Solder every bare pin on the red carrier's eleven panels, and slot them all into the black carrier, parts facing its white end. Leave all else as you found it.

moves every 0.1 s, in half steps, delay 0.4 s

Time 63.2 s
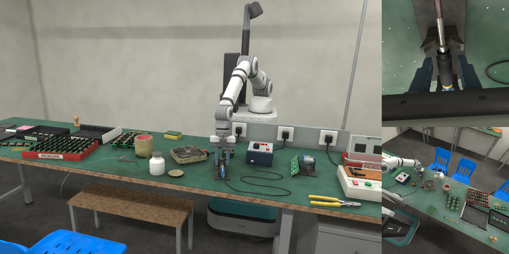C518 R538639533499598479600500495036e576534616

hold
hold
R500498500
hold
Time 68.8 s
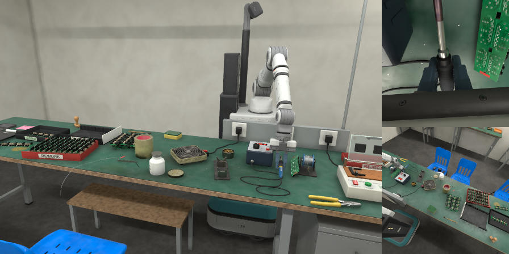C518 R604642533494598480596499471019e612521613

hold
hold
hold
hold
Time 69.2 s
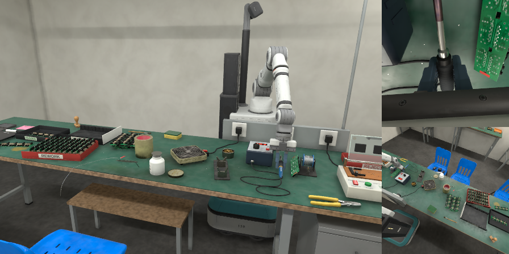C518 R604642533494598480596499471019e612521613

hold
hold
hold
hold
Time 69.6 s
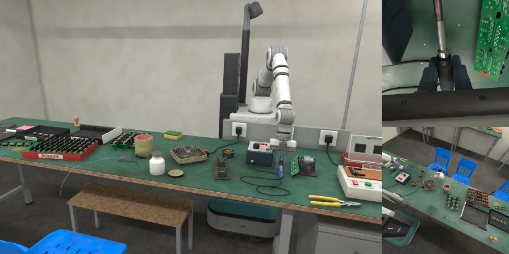C518 R604642533494598480596499471019e612521613

hold
hold
hold
hold
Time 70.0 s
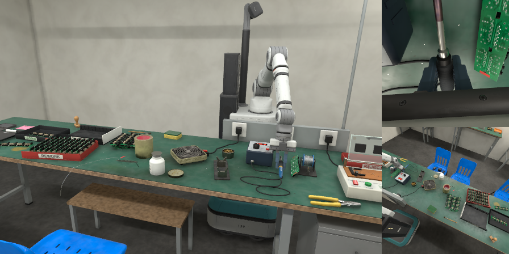C518 R604642533494598480596499471019e612521613

hold
hold
hold
hold
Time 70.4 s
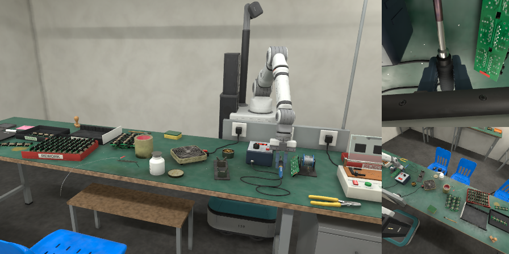C518 R604642533494598480596499471019e612521613

hold
hold
R496490478495512503500
R489480456492524506500
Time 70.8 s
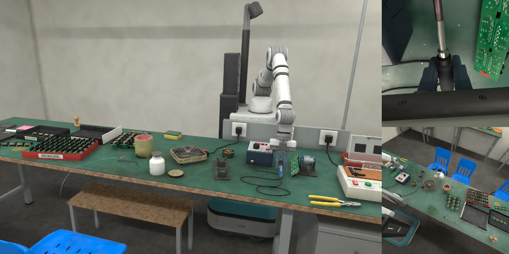C518 R604642533494598480596499471019e612521613

R489476443490530508500
R487476440488532507500
R487474440488532507500
R487474442488532507500
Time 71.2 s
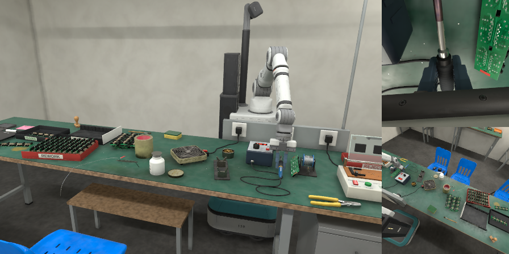C518 R604641531493598479595500467019e612522613

R493480448488532507500
R500482454490532506500
R508488463492532506500
R514494473492534508500
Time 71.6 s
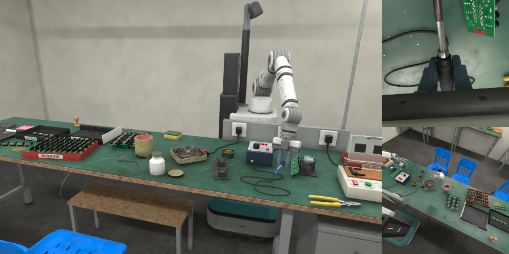C518 R601636519483595474585501447019e614526610

R522498479493534509500
R525502484494532507500
R522510489495524505500
R514516494497516503500
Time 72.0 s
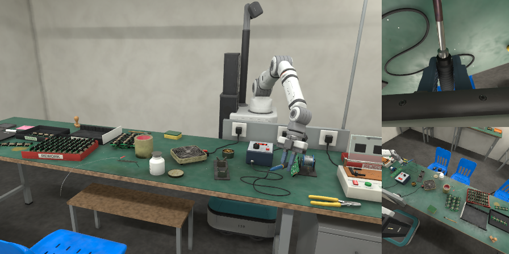C518 R601632509472592473569500428019e618533606

R509516496
R504514499
hold
hold
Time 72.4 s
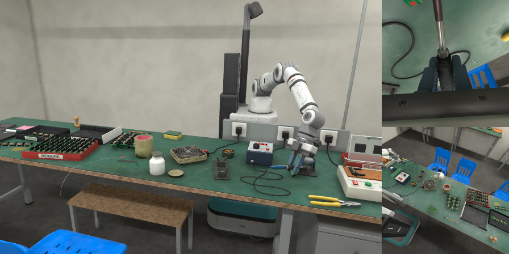C518 R606633505462589477551500414019e623541603

hold
hold
hold
hold
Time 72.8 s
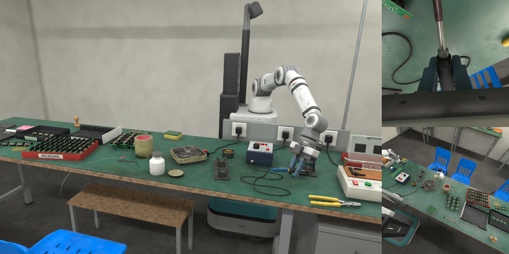C518 R607636505460589478548500412019e624544602

hold
hold
hold
hold
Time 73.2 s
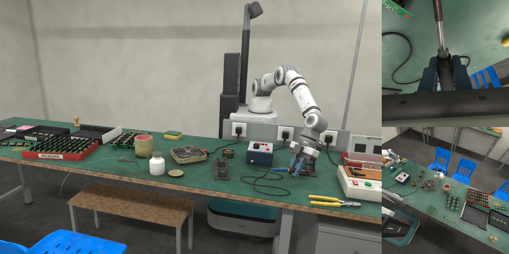C518 R607636505461589478548500413019e624544602

hold
hold
hold
hold
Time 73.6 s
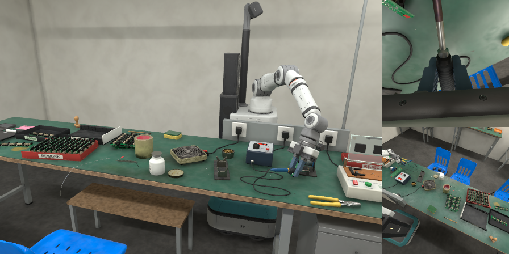C518 R607636505461589478548500413019e624544602

hold
hold
hold
hold
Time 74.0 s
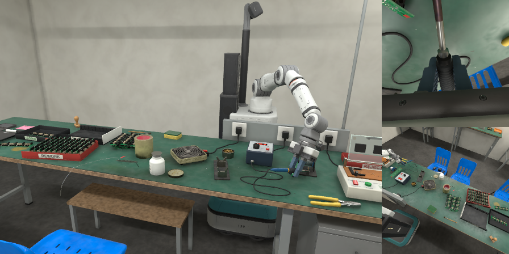C518 R607636505461589478548500413019e624544602

hold
hold
hold
hold
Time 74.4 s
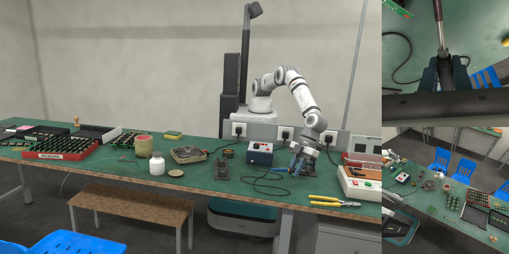C518 R607636505461589478548500413019e624544602

hold
hold
R490482491499484502500
R480468488499470502500
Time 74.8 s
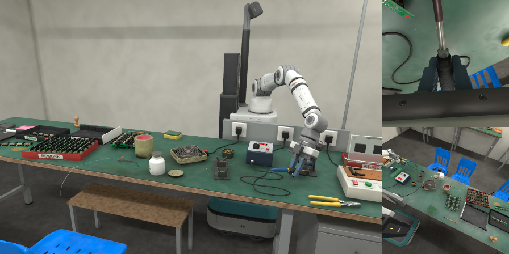C518 R607636505461589478548500413019e624544602

R470474512500464500500
R469496543500462500500
R482524566500462500500
R499542572500466500500
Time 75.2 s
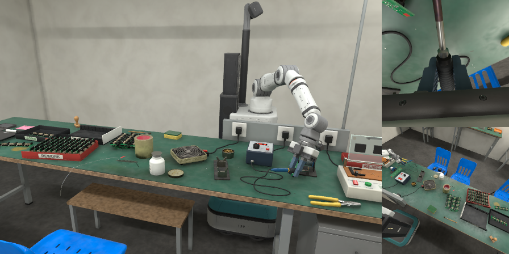C518 R607635504461589476552500415019e624543602

R508542546502480501500
R513530512
R512520495
R507512496500500500500
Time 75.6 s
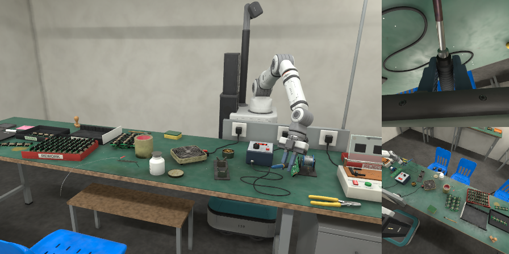C518 R601634511469589466574499432019e618529608

hold
hold
R501502498
hold
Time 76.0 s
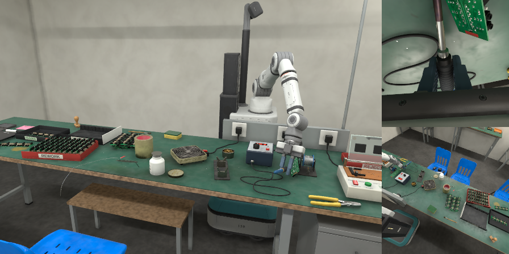C518 R603641517472589464580500439019e618528609

hold
hold
hold
hold
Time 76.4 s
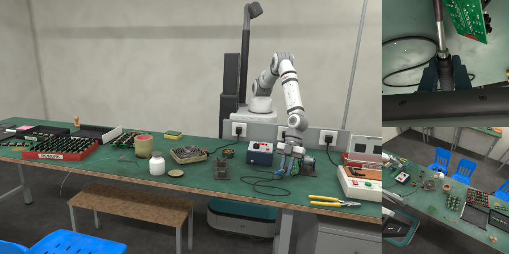C518 R603642517473589464580500440019e619529608

hold
hold
hold
hold
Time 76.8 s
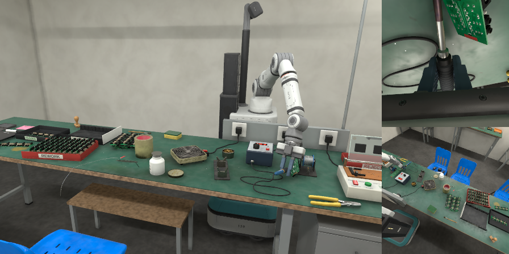C518 R603642517473589464580500440019e619529608

hold
hold
hold
hold
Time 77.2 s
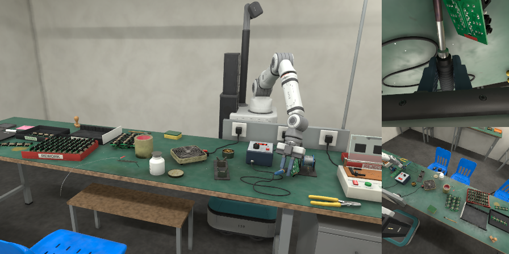C518 R603642517473589464580500440019e619529608

hold
hold
hold
hold
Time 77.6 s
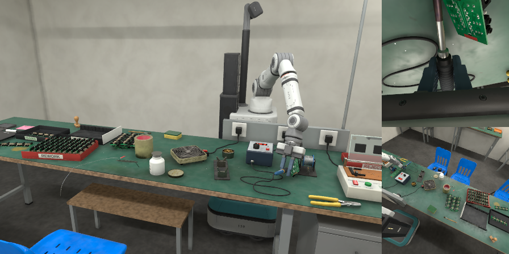C518 R603642517473589464580500440019e619529608

hold
hold
hold
hold
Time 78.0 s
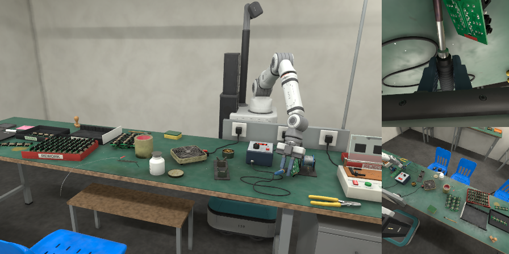C518 R603642517473589464580500440019e619529608

hold
hold
hold
hold
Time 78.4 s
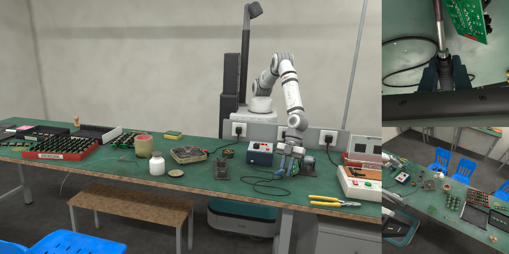C518 R603642517473589464580500440019e619529608

R499498502498500499500
R493486509501496498500
R490478520505492497500
R495486532512484495500
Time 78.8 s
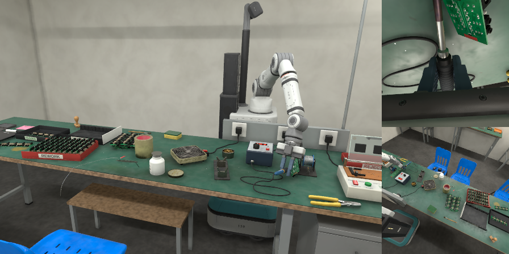C518 R603642517473589464580500440019e619529608

R503502540519476493500
R506510545521470491500
R506510545520470489500
R507508543518472488500
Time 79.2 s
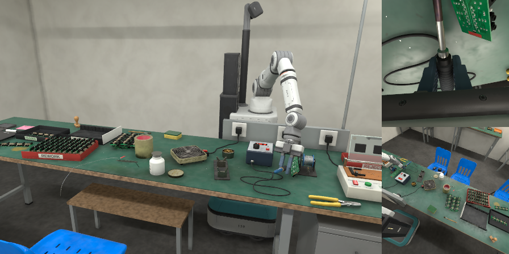C518 R602639519475590464582500442019e617526610

R508508538517476492500
R504504522510486494500
hold
hold
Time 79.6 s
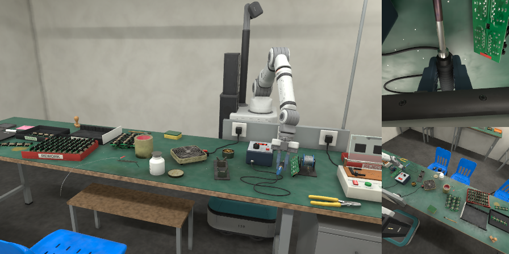C518 R603641528487596473592501460019e614522612

hold
hold
hold
hold
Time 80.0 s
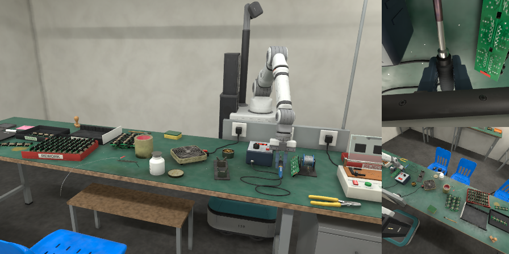C518 R604642533494598480595499470019e612521613

hold
hold
hold
hold
